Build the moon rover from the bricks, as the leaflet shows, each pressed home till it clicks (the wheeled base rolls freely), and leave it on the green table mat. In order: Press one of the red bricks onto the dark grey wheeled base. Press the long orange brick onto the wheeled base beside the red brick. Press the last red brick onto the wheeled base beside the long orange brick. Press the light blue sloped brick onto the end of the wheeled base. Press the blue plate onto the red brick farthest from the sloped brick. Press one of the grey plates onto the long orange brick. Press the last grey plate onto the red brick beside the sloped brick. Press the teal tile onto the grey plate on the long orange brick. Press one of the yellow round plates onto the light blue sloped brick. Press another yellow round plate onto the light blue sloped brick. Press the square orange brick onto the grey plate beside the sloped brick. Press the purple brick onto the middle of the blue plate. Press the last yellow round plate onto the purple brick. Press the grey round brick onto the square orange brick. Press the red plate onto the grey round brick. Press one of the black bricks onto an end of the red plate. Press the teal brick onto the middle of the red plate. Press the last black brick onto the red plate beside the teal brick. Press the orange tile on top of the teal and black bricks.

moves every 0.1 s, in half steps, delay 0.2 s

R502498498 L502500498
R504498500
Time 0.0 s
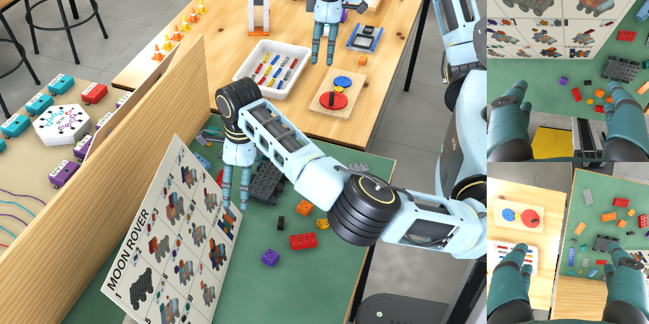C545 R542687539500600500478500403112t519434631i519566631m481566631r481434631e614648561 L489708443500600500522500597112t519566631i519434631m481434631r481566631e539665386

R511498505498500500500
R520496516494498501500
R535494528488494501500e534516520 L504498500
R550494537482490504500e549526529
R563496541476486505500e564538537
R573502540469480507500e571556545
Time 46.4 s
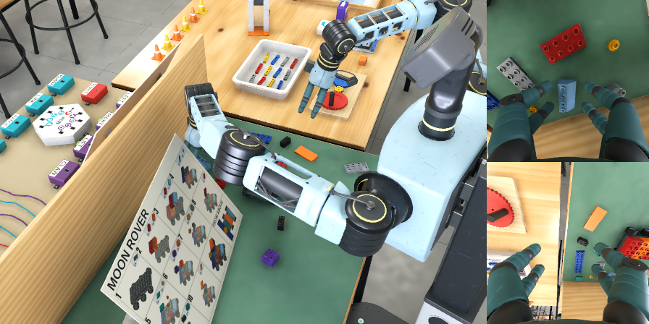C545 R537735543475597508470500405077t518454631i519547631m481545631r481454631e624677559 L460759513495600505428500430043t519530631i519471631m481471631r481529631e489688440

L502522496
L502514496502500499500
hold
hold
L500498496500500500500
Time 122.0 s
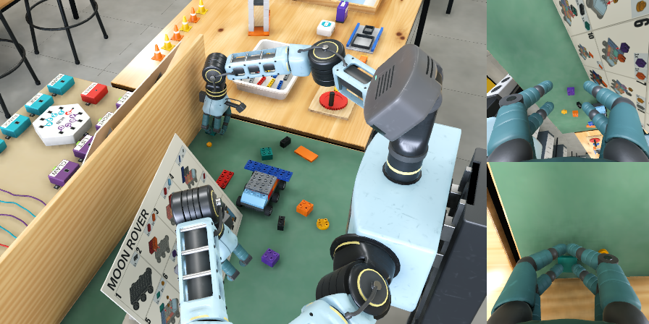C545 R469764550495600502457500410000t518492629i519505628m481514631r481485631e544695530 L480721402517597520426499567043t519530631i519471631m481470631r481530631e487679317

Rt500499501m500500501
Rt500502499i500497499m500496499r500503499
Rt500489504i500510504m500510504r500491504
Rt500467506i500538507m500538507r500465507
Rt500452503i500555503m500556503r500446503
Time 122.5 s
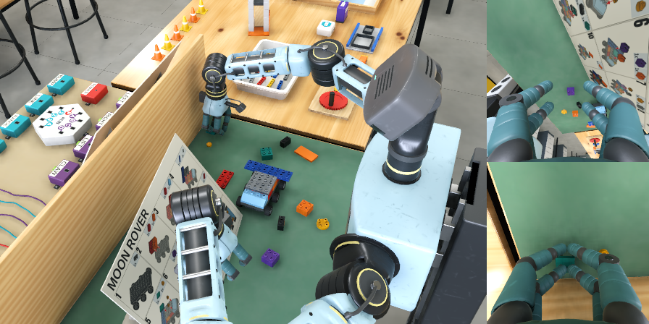C545 R469765550495600502457500410000t518491629i519506629m481506629r481491629e544695530 L480721402517597520426500567043t519530631i519471631m481470631r481530631e487679317

R504498499t500455497i500547499m500549499r500446498
R504478499500498500500i500531495m500531495
R510454493500490500500r500485496
R531444478501466502500r500496499
R553450461501440504500m500503499e568466534
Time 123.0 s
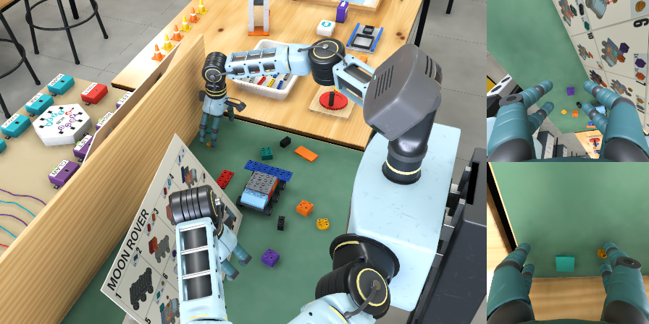C545 R469763550495600502458500409110t518436632i519562633m481562633r481435632e545694531 L480722402517597519426500567043t519530631i519471631m481470631r481530631e487679317

R571466450500418506500r500501500
R580478445500408506500
R583484442497404505500
R585486442497404505500
R587486443497404503500
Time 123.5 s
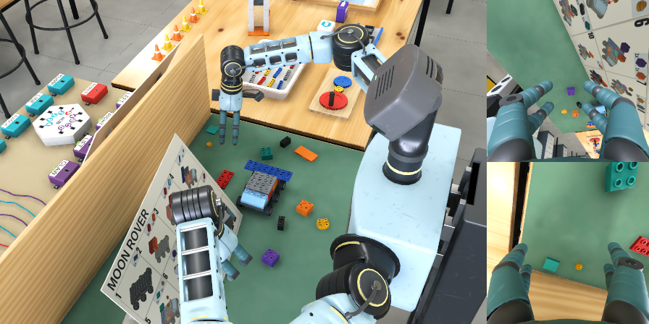C545 R482754541490600500511501401112t518434631i519566631m481566631r481434631e563688539 L480721402517597520426500567043t519530631i519471631m481470631r481530631e487679317

R590486444495404504500
R592486446495404504500
R592488446494404502500
R593488448494402502500
R592488450492402500500
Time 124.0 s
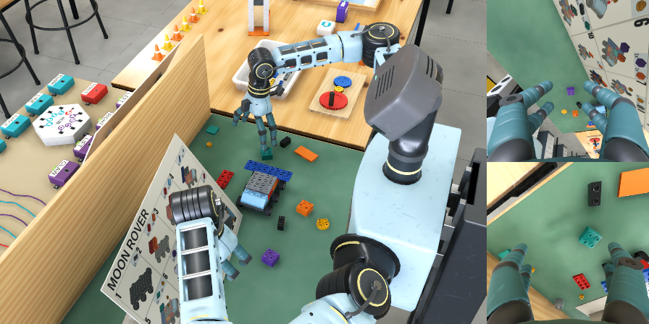C545 R498752530489599492567501426112t518434631i519566631m481566631r481434631e578690541 L480721402517597520426500567043t519530631i519471631m481470631r481530631e487679317

R588488453492402500500
R582488459492404500500
R568490468492404500500
R550492477493404498500
R526494488493404496500
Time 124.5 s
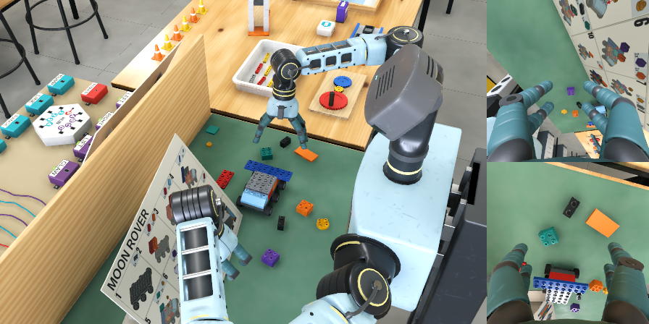C545 R516749521497599483599501487112t518434631i519566631m481566631r481434631e593692540 L480721402517597520426500567043t519530631i519471631m481470631r481530631e487679317

R504496499493404496500e460488506
R480500510493404496500
R460502520494404495500
R443504527496404495500e402480502
R432504532497404497500
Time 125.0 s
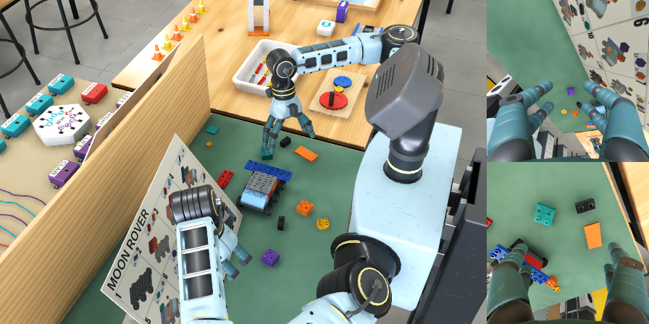C545 R519748520512597481584500554112t518434631i519566631m481566631r481434631e590691541 L480721402517597519426500567043t519530631i519471631m481470631r481530631e487679317

R425502537497406497500
R423502537499406496500
R421504538499406496500
R420504538501404496500
R417504537501404496500
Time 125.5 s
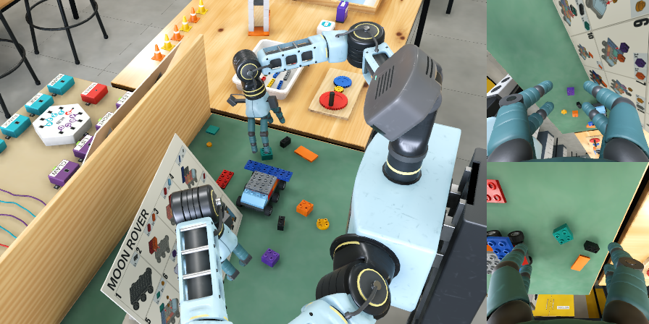C545 R505749527526596491531501595112t518434631i519566631m481566631r481434631e568688540 L480721402517597519426499567043t519530631i519471631m481470631r481530631e487679317

R415504538503404495500
R415504538503404497500
R413504538505404496500
R415508536506404498500
R418516533506410498500
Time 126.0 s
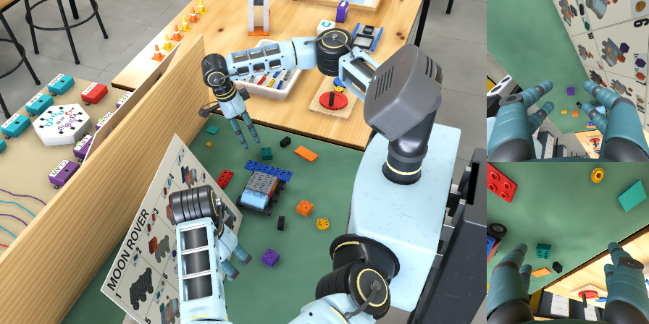C545 R487750536530595510462502593112t518434631i519566631m481566631r481434631e548688533 L480722402517597519426500567043t519530631i519471631m481470631r481530631e487679317

R440528524504434501500
R465538515504460501500
R485532506
R497518503
hold
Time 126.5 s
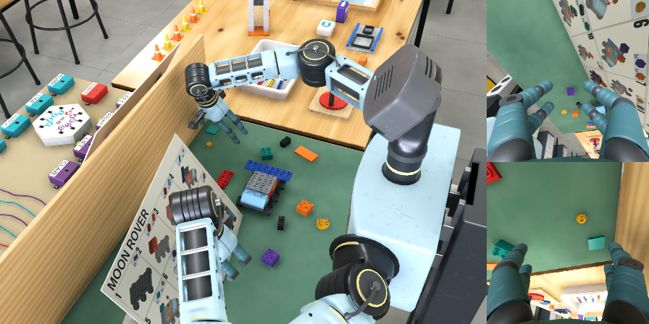C545 R473756541522594526422501563112t518434631i519566631m481566631r481434631e537691525 L480722402517597520426500567043t519530631i519471631m481470631r481530631e487679317

hold
hold
hold
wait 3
R503512503
R502524506
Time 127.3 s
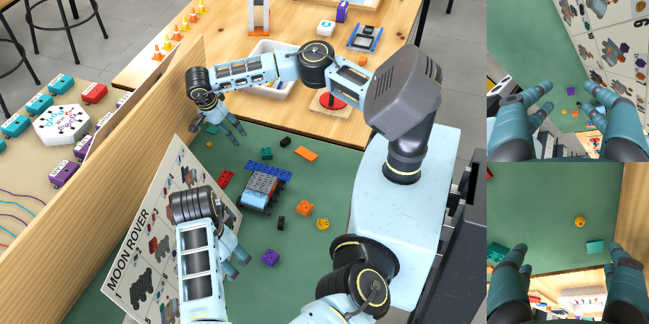C545 R473757542521594527422500562112t518434631i519566631m481566631r481434631e537692525 L480722402517597520426500567043t519530631i519471631m481470631r481530631e487679317

R502532506
R503530503
R507524504
R512518505e501500502
R517510508e506498507
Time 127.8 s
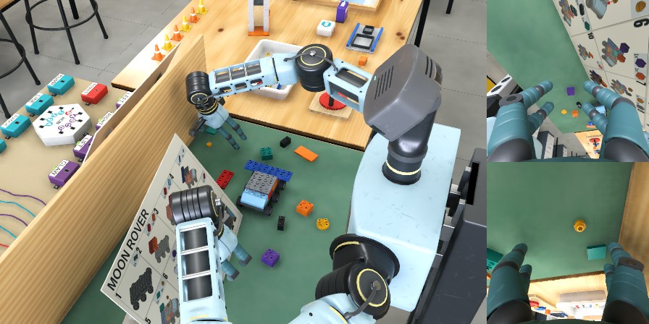C545 R473762543522594527422500562112t518434631i519566631m481566631r481434631e536694524 L480722402517597520426500567043t519530631i519471631m481470631r481530631e487679317

R524504510
R526502509
R526500511
hold
Ri500499500
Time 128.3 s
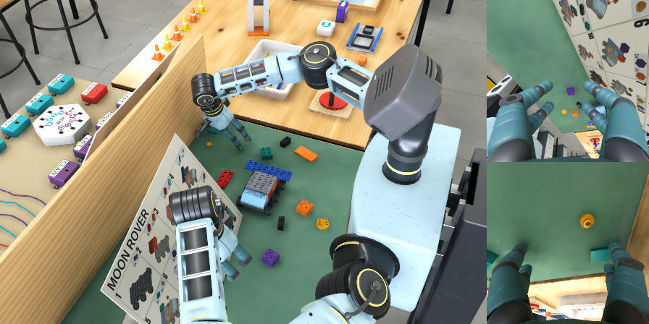C545 R477764545521594527422500562112t518434631i519567631m481566631r481434631e540693527 L480722402517597520426500567043t519530631i519471631m481470631r481530631e487679317

R504498501
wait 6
R504498501
R507498502
R514498506
R519500509
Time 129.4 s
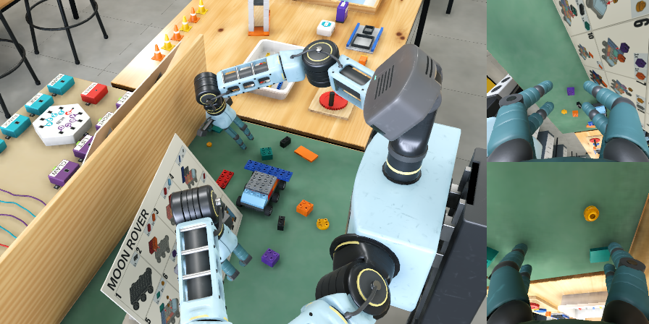C545 R478764545521594527422500562112t518434631i519566631m481566631r481434631e541693528 L480722402517597520426500567043t519530631i519471631m481470631r481530631e487679317

R524500512
R524500512
R519498507
hold
hold
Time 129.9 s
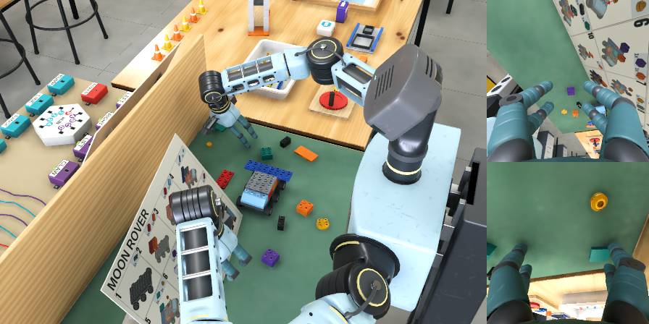C545 R482764547521594527422500562112t518434631i519566631m481566631r481434631e545693531 L480721402517597520426500567043t519530631i519471631m481470631r481530631e487679317

hold
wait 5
R499486498
R497474497
R497464497
R497464497
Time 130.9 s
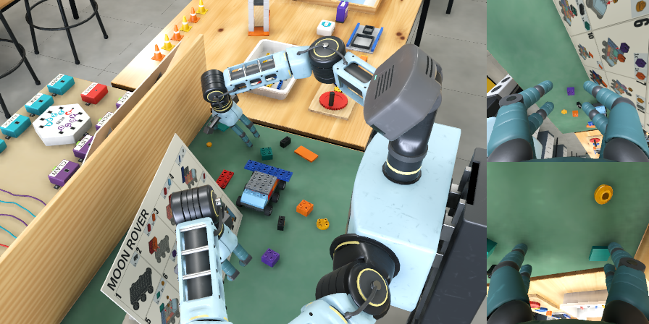C545 R482763548521594527422500562112t518434631i519566631m481566631r481434631e545692531 L480722402517597520426500567043t519530631i519471631m481470631r481530631e487679317

R499472498
hold
hold
hold
hold
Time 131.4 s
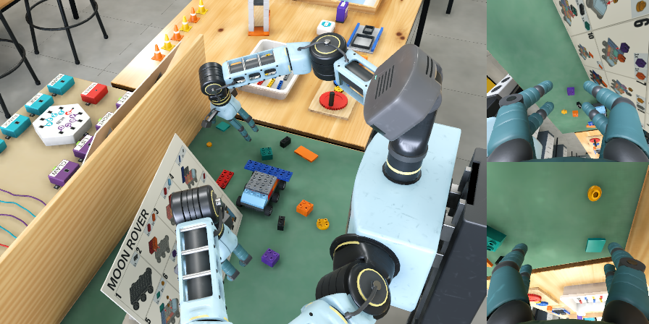C545 R481758547521594527422500562112t518434631i519566631m481566631r481434631e545690531 L480721402517597520426500567043t519530631i519471631m481470631r481530631e487679317

R512496497502516499500t500512500i500488500m500488500r500512500
R522492491501534498500
R535488485501558498500t500512500i500488500r500511500
R543486483503574497500t500511500i500489500m500491499r500510500
R548484480503586495500t500512500i500489500m500490500r500511500
R550484479503590495500t500512500i500489500m500489500r500511500
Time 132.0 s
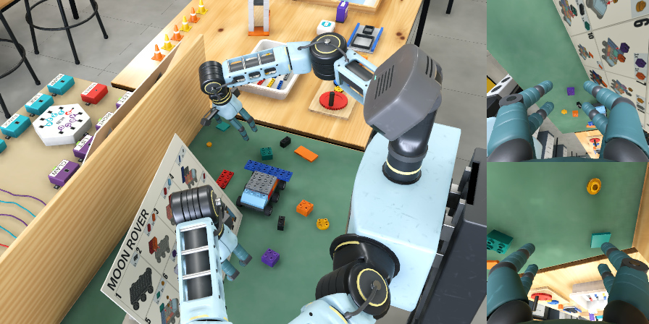C545 R485756546527594522437500577090t518447631i519554631m481554632r481446631e546690531 L480722402517597520426500567043t519530631i519471631m481470631r481530631e487679317

R550482477500592494500t500511500i500489500m500489500r500511500
R550482477500592494500t500510500i500489500m500489500r500511500
R548484478500592494500t500505500i500491500m500489500r500510500e529500514
R548484478500592494500t500504500i500495500m500496500r500504500e534496517
R546484478498592494500i500496500m500495500r500504500
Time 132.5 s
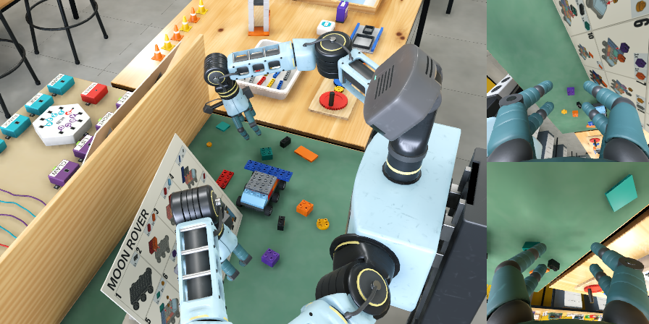C545 R494753541538592504490500600060t518463631i519539631m481541632r481460632e549690533 L480721402517597520426500567043t519530631i519471631m481470631r481530631e487679317

R544482479496594495500t500506499i500493499m500493499r500507499
R542482481496594495500t500501500i500499500m500499500r500501500
R542482481496594495500m500499500r500501500
R541484482494592495500i500502500m500501500r500499500
R535484483495592497500
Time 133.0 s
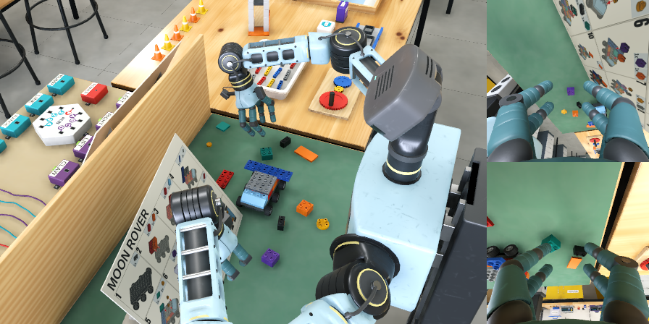C545 R504750536534591475560499580047t518469631i519532631m481532631r481468631e562690538 L480721402517597520426500567043t519530631i519471631m481470631r481530631e487679317

R526486488495592497500
R517488493495594497500
R504490501493594498500
R492492507494592500500
R479496514494592502500
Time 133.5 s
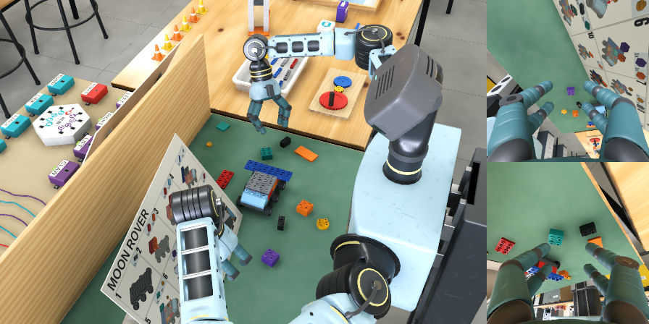C545 R509747533512589457597499525049t518467631i519533631m481533631r481467631e579692541 L480721402517597520426500567043t519530631i519471631m481470631r481530631e487679317

R468498520494592502500e539500497
R457500525494592502500e529498498
R448502530495592504500e520498498
R444504531497592503500
R443504533497594505500
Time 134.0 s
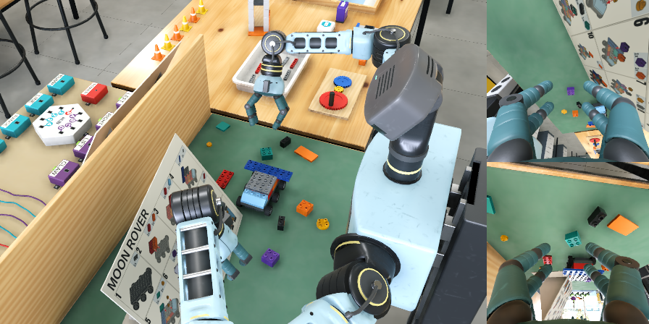C545 R503746536484588455594499465049t518467631i519533631m481533631r481467631e586692541 L480721402517597520426500567043t519530631i519471631m481470631r481530631e487679317

R444504535497594505500
R444504535500594506500
R446504535500592506500
R446504535500592506500
R448504534500592506500
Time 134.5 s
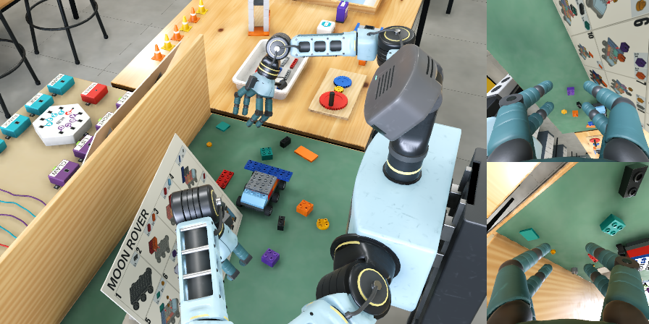C545 R491748544457586473551499414049t518467631i519533631m481533631r481467631e589692541 L480721402517597520426500567043t519530631i519471631m481470631r481530631e487679317

R448504534502592508500
R447504532504592507500e454488501
R449504532504592507500e435486500
R449508532506592505500e420482497
R453514531506586505500
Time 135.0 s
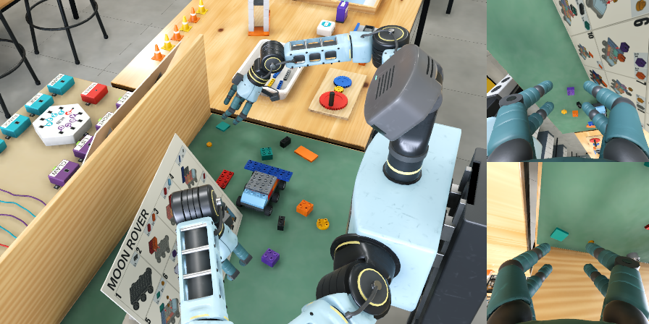C545 R479749553447584506487499401050t518467631i519533631m481533631r481467631e584692541 L480721402517597519426500567043t519530631i519471631m481470631r481530631e487679317

R467526522506564505500
R481536512505538503500
R495528504
R500516500
hold
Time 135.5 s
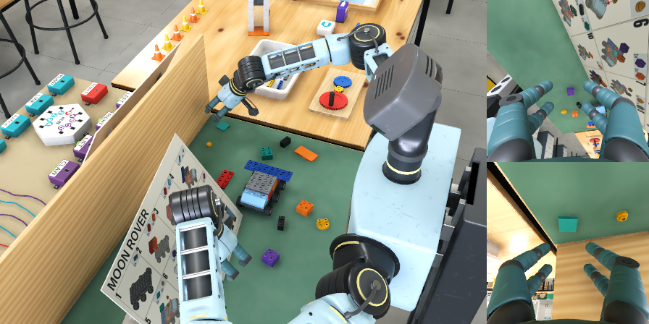C545 R470754559456583535437500422049t518467631i519533631m481533631r481467631e569691540 L480722402517597519426500567043t519530631i519471631m481470631r481530631e487679317

R502500499
hold
hold
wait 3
R501514498t500505500i500495500m500495500r500505500
R503528497501502502500
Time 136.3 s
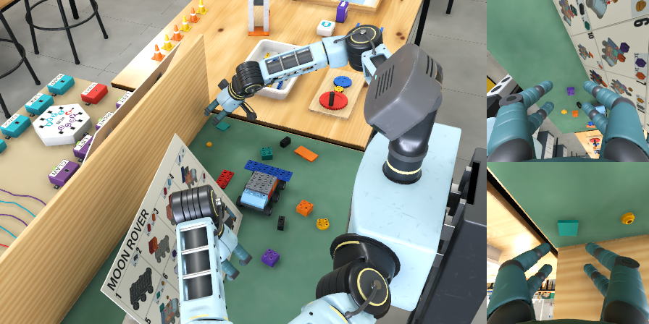C545 R470755559456582537436501423049t518467631i519533631m481533631r481467631e569691540 L480721402517597520426500567043t519530631i519471631m481470631r481530631e487679317

R503538497t500505500i500495500m500495500r500505500
R503534497t500504499i500495499m500495499r500505499
R501522498t500509498i500487497m500486497r500514497
Rt501500500i500499500m500499500r500501500
Rt500498501
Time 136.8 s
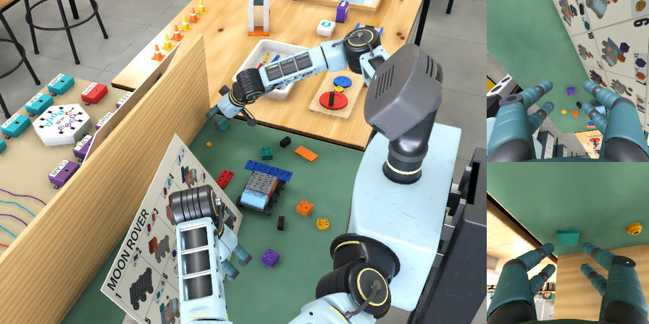C545 R471761559456582537436500423037t518474631i519527631m481527631r481473631e568693540 L480721402517597520426500567043t519530631i519471631m481470631r481530631e487679317

hold
Rt500498500
hold
Rt500513500i500488500m500488500r500512500
Rt500512500i500488500
Rt500512500i500488500m500488500r500512500
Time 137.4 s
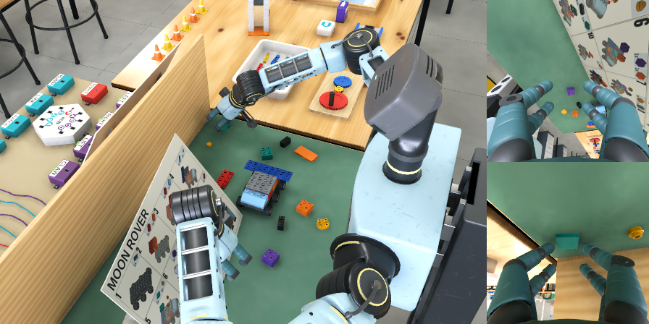C545 R470762559456582537436500423037t519473631i519527631m481526631r481474631e568693540 L480721402517597520426500567043t519530631i519471631m481470631r481530631e487679317

Rt500503499i500496499m500496499r500504499
R502498499t500511496i500485494m500485494r500515494
Rt500514494i500480491m500480491r500520491
Rt500511495i500484493m500486494r500514494
Rm500493497r500507497
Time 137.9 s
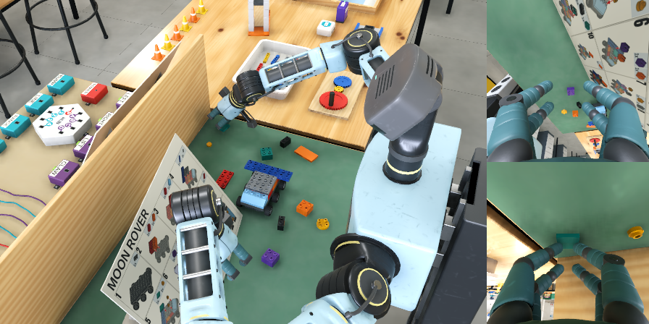C545 R470762559456582537436500423013t519486631i519515631m481512630r481488630e568693540 L480721402517597520426500567043t519530631i519471631m481470631r481530631e487679317

hold
Rt500511496
R501496498
hold
hold
R502498499
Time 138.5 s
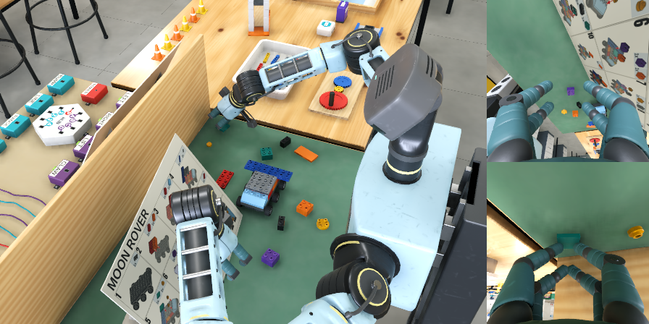C545 R470762559456582537436500423013t519486631i519516631m481506628r481494628e568693540 L480721402517597520426500567043t519530631i519471631m481470631r481530631e487679317

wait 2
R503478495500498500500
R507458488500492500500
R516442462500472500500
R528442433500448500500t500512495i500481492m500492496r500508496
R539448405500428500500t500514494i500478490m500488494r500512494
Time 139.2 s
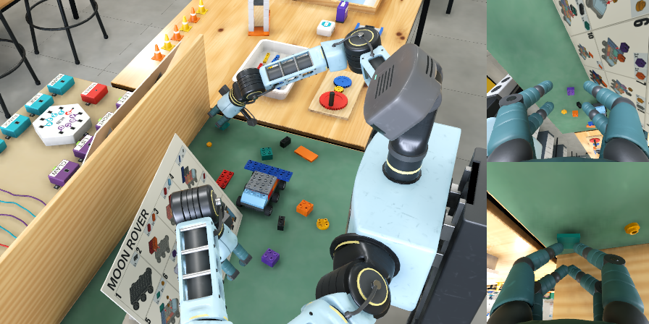C545 R471758558455582536438500422013t519486631i519516631m481506628r481494628e571692540 L480722402517597520426500567043t519530631i519471631m481470631r481530631e487679317

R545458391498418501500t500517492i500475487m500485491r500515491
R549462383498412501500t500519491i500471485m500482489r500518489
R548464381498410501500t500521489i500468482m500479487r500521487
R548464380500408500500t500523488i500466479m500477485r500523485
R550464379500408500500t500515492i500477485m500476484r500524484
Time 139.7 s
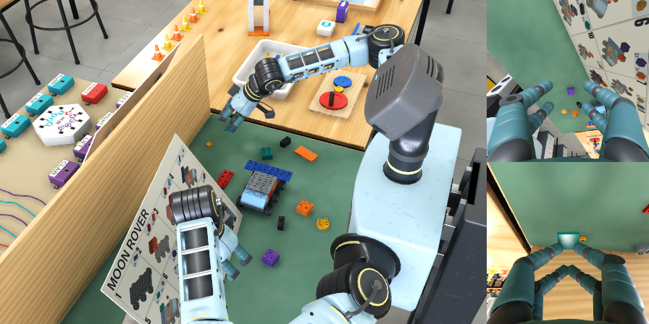C545 R479748537443582509485500401000t519494627i519506627m481505627r481495627e587692541 L480721402517597520426500567043t519530631i519471631m481470631r481530631e487679317

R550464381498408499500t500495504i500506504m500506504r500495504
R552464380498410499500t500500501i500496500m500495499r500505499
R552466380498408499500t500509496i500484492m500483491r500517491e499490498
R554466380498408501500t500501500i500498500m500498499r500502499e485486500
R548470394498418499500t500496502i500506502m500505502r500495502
